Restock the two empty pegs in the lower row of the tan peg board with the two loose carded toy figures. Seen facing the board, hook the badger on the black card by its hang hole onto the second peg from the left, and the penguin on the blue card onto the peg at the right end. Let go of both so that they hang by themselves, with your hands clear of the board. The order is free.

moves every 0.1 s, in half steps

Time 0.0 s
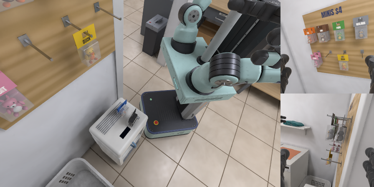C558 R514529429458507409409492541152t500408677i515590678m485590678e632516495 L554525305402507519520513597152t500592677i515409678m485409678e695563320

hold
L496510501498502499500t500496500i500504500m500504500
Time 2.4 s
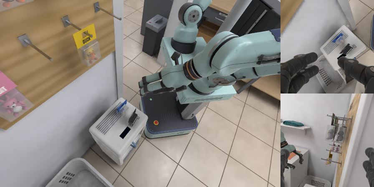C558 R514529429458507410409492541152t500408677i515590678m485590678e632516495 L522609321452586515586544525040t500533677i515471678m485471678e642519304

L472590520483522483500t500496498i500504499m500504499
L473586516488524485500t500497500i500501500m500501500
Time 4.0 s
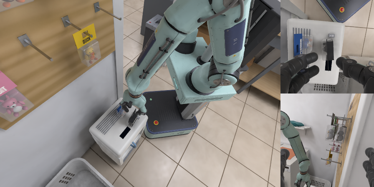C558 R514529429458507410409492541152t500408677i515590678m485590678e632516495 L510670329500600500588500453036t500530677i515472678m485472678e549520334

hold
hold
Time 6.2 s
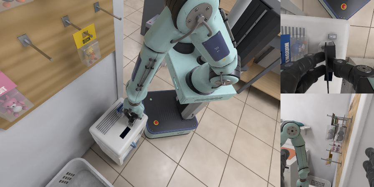C558 R514529429458507409409492541152t500408677i515590678m485590678e632516495 L510688329500600500588500453000t500511677i515489679m485489679e534533333

L497496497500498500500t500484491i500511494m500511494
L493490491500492500500t500481490i500514493m500514493
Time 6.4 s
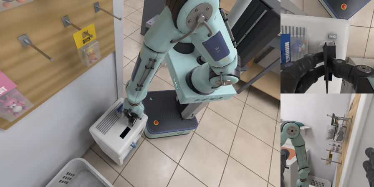C558 R514529429458507409409492541152t500408677i515590678m485590678e632516495 L510688329500600500589500454000t500509676i515490678m485490678e534533332

L484488479500482500500
L477492469500470500500i500514494m500514494
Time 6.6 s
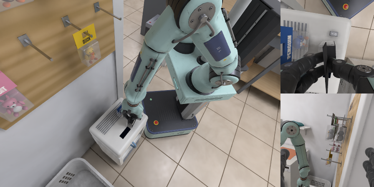C558 R514529429458507409409492541152t500408677i515590678m485590678e632516495 L508686326500600500592500461000t500509676i515490677m485490677e535532332

L478496471500450500500
L489498483500426500500
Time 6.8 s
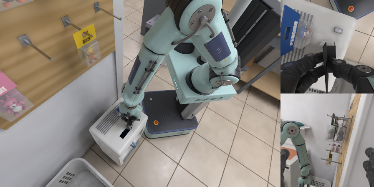C558 R514529429458507409409492541152t500408677i515590678m485590678e632516495 L506686323500600500597500474000t500509676i515490677m485490677e535533331

L498498495500408500500
L500500500500402500500
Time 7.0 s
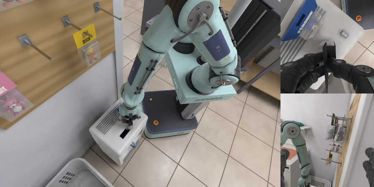C558 R514529429458507409409492541152t500408677i515590678m485590678e632516495 L506686323500600500599500516000t500509676i515490677m485490677e534533333

L500500500500402500500
L500500500500402500500
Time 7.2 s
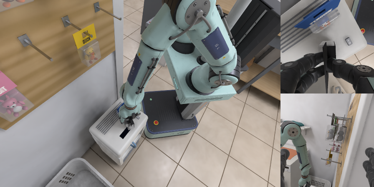C558 R514529429458507409409492541152t500408677i515590678m485590678e632516495 L506686323500600500591500541000t500509676i515490677m485490677e534533336

L500500500500402500500
L499500502500404500500
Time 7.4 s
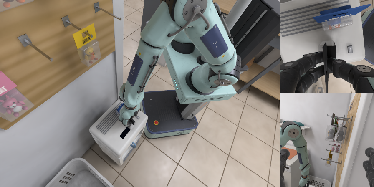C558 R514529429458507409409492541152t500408677i515590678m485590678e632516495 L506686323500600500564500577000t500509676i515490677m485490677e533533339

L500500500498404499500
L500500500498402499500
